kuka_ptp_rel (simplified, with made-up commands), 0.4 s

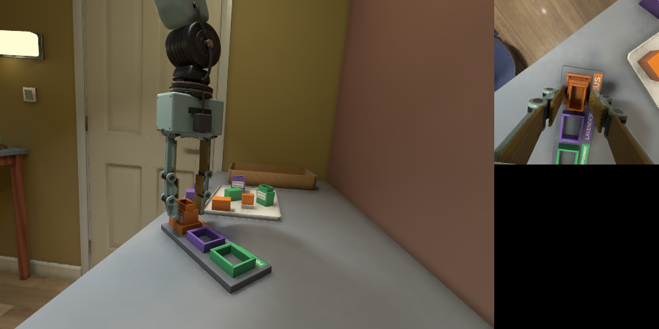R joints -6 38 117 0 25 -83, 701 69 70, 0 0 -100, 100 -3 0, 51. Torso joints 143. Base. Camera 441 -385 252, 69 71 -15, 72 -69 8

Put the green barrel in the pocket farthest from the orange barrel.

PTP_REL {A1 -0.03, A2 -2.65, A3 -1.86, A4 -0.03, A5 4.51, A6 0.07}
